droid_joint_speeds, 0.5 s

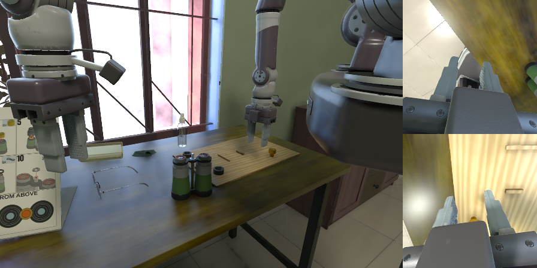R joints 21 33 43 108 -10 -3 -85, 308 -283 99, -1 1 -100, 96 -27 -1, 44. L joints 14 31 26 88 1 35 0, 466 290 226, -1 -1 -100, 26 -97 0, 36. Torso joints 785. Base. Camera 133 481 382, 44 -84 -33, -88 -47 3

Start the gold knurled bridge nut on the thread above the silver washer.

[0.63, 0.16, 0.05, -0.27, -0.45, 0.06, -0.52, 0.53, 0.00, 0.00, 0.00, -0.01, 0.00, 0.00, 0.00, 0.62, 0.000, 0.000, 0.000, 0.000]
